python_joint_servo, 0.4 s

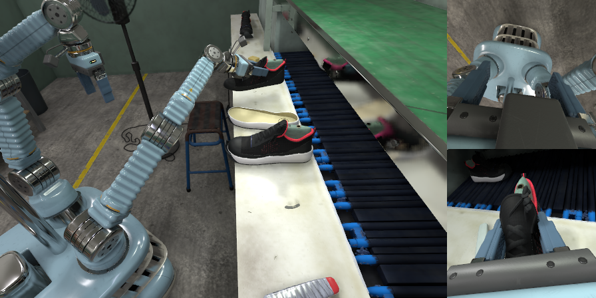R joints -4 51 28 31 -91 56 -124, 824 -293 141, 82 -45 -37, -51 -86 -8, 49. L joints -71 19 -21 63 -7 114 47, 313 -15 196, 0 0 -100, 0 -100 0, 94. Torso joints 240. Camera 18 -739 524, 58 48 -65, 60 -80 -6
right.servo_j([-0.062, 0.887, 0.487, 0.545, -1.581, 0.971, -2.163])
right.gripper.move(0.049)
left.servo_j([-1.234, 0.334, -0.375, 1.107, -0.116, 1.987, 0.829])
left.gripper.move(0.094)
torso.move(0.240)

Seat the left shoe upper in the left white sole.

right.servo_j([-0.056, 0.855, 0.471, 0.597, -1.592, 0.993, -2.115])
right.gripper.move(0.039)
left.servo_j([-1.235, 0.333, -0.374, 1.110, -0.116, 1.986, 0.830])
